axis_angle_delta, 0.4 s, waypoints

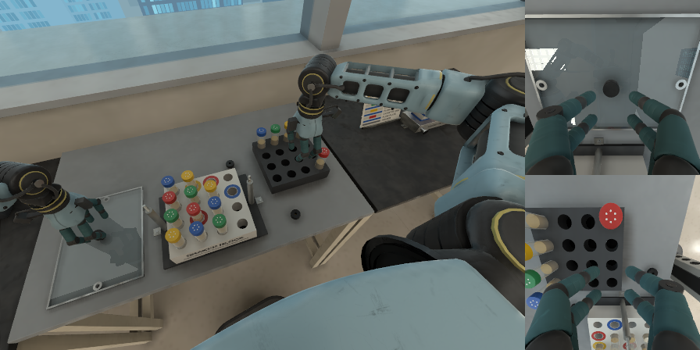R 443 -325 160, 0 1 -100, -99 13 0, 33, tips 19 -24 131, 19 25 131, -19 25 131, -19 -24 131. L 523 270 68, 0 0 -100, 99 -15 0, 43, tips 19 29 131, 19 -30 131, -19 -30 131, -19 30 131. Base. Camera 119 -34 609, 53 -27 -81, -45 -89 0

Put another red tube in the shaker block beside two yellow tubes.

right position: -1.1 -8.3 -1.2; rotation: -0.99 0.15 -0.08 0.5; gripper: 3.4; thumb: 0.0 0.0 0.0; index: 0.0 0.0 0.0; middle: 0.0 0.0 0.0; ring: 0.0 0.0 0.0
left position: 0.0 0.0 0.0; gripper: 4.3; thumb: 0.0 0.0 0.0; index: 0.0 0.0 0.0; middle: 0.0 0.0 0.0; ring: 0.0 0.0 0.0
base: 0.0 0.0 0.0
